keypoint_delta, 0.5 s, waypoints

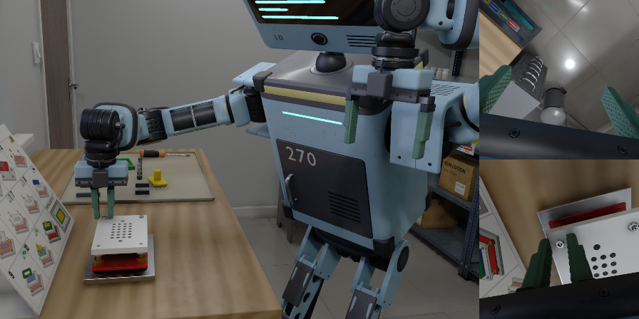R -295 405 962, 0 100 0, 98 0 17, 20. L 239 154 704, 0 100 0, 70 0 -72, 110. Base. Camera 491, 1 26 96, 100 -5 0

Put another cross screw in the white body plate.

R497492534497501494504501505 L500500500 B500500500
